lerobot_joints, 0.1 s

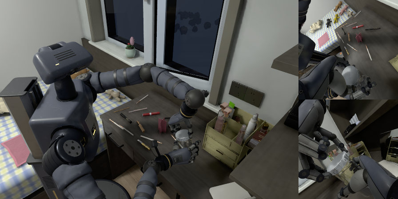R joints 48 48 -77 122 146 46 -21, 545 -43 170, 48 84 -25, 87 -40 29, 83, tips 15 -7 124, 21 104 125, 4 77 126, -12 80 121, -27 86 109. L joints 103 -3 -92 63 109 -112 -160, 518 -47 239, 22 -22 -95, 64 -71 31, 60, tips 15 -9 124, 24 -83 125, 6 -84 125, -10 -43 56, -22 -42 51. Torso joints 605. Base. Camera 302 -675 880, 8 81 -57, 99 -10 0
{"right_j1.pos": 47.6, "right_j2.pos": 47.8, "right_j3.pos": -77.2, "right_j4.pos": 121.5, "right_j5.pos": 146.3, "right_j6.pos": 45.7, "right_j7.pos": -21.2, "right_grip.pos": 86, "right_thumb_x.pos": 15.1, "right_thumb_y.pos": -7.3, "right_thumb_z.pos": 124.5, "right_index_x.pos": 20.7, "right_index_y.pos": 104.0, "right_index_z.pos": 124.8, "right_middle_x.pos": 4.4, "right_middle_y.pos": 77.2, "right_middle_z.pos": 125.6, "right_ring_x.pos": -12.0, "right_ring_y.pos": 80.2, "right_ring_z.pos": 121.5, "right_little_x.pos": -27.5, "right_little_y.pos": 85.5, "right_little_z.pos": 108.9, "left_j1.pos": 103.5, "left_j2.pos": -3.3, "left_j3.pos": -91.8, "left_j4.pos": 62.8, "left_j5.pos": 108.8, "left_j6.pos": -112.2, "left_j7.pos": -159.8, "left_grip.pos": 62, "left_thumb_x.pos": 14.6, "left_thumb_y.pos": -9.2, "left_thumb_z.pos": 124.3, "left_index_x.pos": 24.0, "left_index_y.pos": -83.4, "left_index_z.pos": 125.2, "left_middle_x.pos": 5.5, "left_middle_y.pos": -84.0, "left_middle_z.pos": 125.1, "left_ring_x.pos": -10.0, "left_ring_y.pos": -43.0, "left_ring_z.pos": 55.9, "left_little_x.pos": -22.0, "left_little_y.pos": -42.2, "left_little_z.pos": 50.8, "t1.pos": 604.7, "forward.pos": 0.0, "left.pos": 0.0, "turn_left.pos": 0.0}

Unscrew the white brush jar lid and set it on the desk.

{"right_j1.pos": 47.6, "right_j2.pos": 47.9, "right_j3.pos": -77.2, "right_j4.pos": 121.5, "right_j5.pos": 146.3, "right_j6.pos": 45.7, "right_j7.pos": -21.2, "right_grip.pos": 84, "right_thumb_x.pos": 15.2, "right_thumb_y.pos": -7.5, "right_thumb_z.pos": 124.7, "right_index_x.pos": 20.7, "right_index_y.pos": 105.0, "right_index_z.pos": 124.3, "right_middle_x.pos": 4.4, "right_middle_y.pos": 72.1, "right_middle_z.pos": 125.6, "right_ring_x.pos": -12.0, "right_ring_y.pos": 75.2, "right_ring_z.pos": 121.5, "right_little_x.pos": -27.4, "right_little_y.pos": 85.4, "right_little_z.pos": 109.0, "left_j1.pos": 103.5, "left_j2.pos": -3.3, "left_j3.pos": -91.8, "left_j4.pos": 62.9, "left_j5.pos": 108.8, "left_j6.pos": -112.2, "left_j7.pos": -159.7, "left_grip.pos": 47, "left_thumb_x.pos": 19.9, "left_thumb_y.pos": -62.6, "left_thumb_z.pos": 106.3, "left_index_x.pos": 20.8, "left_index_y.pos": -52.6, "left_index_z.pos": 118.2, "left_middle_x.pos": 5.9, "left_middle_y.pos": -56.3, "left_middle_z.pos": 117.0, "left_ring_x.pos": -10.1, "left_ring_y.pos": -43.2, "left_ring_z.pos": 55.8, "left_little_x.pos": -21.6, "left_little_y.pos": -42.2, "left_little_z.pos": 50.7, "t1.pos": 604.7, "forward.pos": 0.0, "left.pos": 0.0, "turn_left.pos": 0.0}
